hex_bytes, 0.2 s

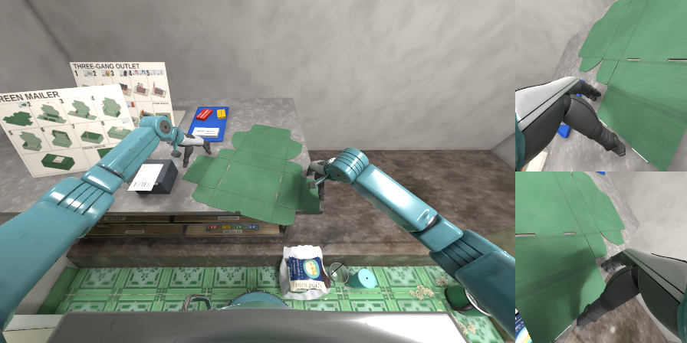R 213 520 368, 11 99 -7, -14 9 99, 96, tips 15 -12 123, 21 106 124, 4 106 125. L -253 519 504, -13 99 0, -65 -9 -75, 96, tips 15 12 123, 21 -106 124, 4 -106 125. Base. Head 0 50. Camera 1392, 0 77 64, 100 0 0

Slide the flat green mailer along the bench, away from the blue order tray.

8048048288008008000008008008008008008008008008008047FB827800800800000800800800800800800800800800800800800800800
